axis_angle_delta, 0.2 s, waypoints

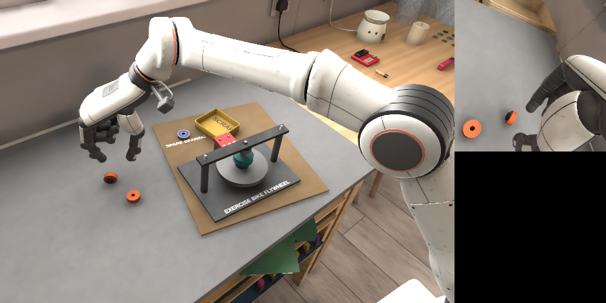R 695 398 79, 0 0 -100, 37 93 0, 24, tips 21 35 176, 21 98 178, 9 62 106, -14 57 94, -30 55 85. Base. Camera 125 488 641, 59 -40 -70, -50 -86 7

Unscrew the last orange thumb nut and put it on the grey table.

position: -0.2 1.6 -1.4; rotation: 0.07 -0.11 0.99 0.4; thumb: 0.0 0.0 0.0; index: 0.0 0.0 0.0; middle: 0.0 0.0 0.0; ring: 0.0 0.0 0.0; little: 0.1 0.0 0.0
base: 0.0 0.1 0.0
